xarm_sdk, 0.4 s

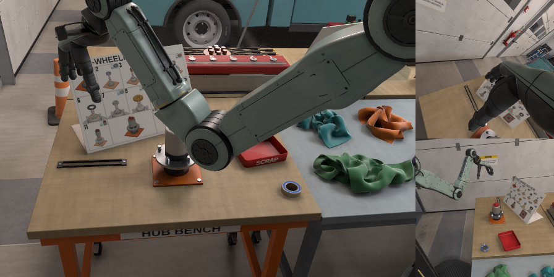R 689 189 347, 0 0 -100, 100 0 0, 115, tips 19 -13 148, 27 125 149, 5 126 150, -16 126 145. Camera -103 557 774, 58 -59 -56, -68 -73 7
arm.set_servo_cartesian([689.2, 188.8, 346.6, -180.0, 0.0, 90.0])
arm.set_gripper_position(850)
arm.move_thumb(19.4, -12.8, 147.6)
arm.move_index(27.3, 125.1, 149.1)
arm.move_middle(5.1, 125.7, 149.9)
arm.move_ring(-16.2, 126.1, 145.5)

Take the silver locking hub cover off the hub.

arm.set_servo_cartesian([689.5, 188.5, 319.2, -180.0, 0.0, 90.0])
